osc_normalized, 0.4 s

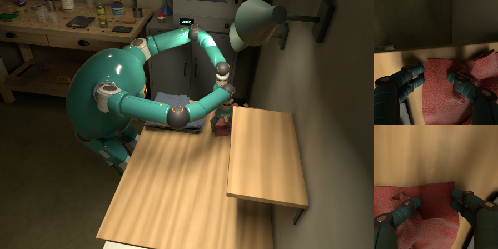R 599 -75 823, 0 -1 -100, -98 -21 0, 51, tips 0 -35 145, 12 34 147, -12 34 146. L 575 128 822, 6 -2 -100, 99 -13 6, 38, tips 0 28 145, 12 -28 146, -12 -27 147. Base. Camera 569 -1143 1783, -11 74 -66, 99 17 3

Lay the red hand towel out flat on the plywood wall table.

[0.009, 0.000, 0.000, -0.008, 0.027, 0.000, 0.18, 0.000, 0.000, 0.000, 0.000, 0.000, 0.000, 0.000, 0.000, 0.000, 0.014, 0.002, -0.008, 0.006, 0.031, -0.094, 0.36, 0.000, 0.000, 0.000, 0.000, 0.000, 0.000, 0.000, 0.000, 0.000, 0.000, 0.000, 0.000]
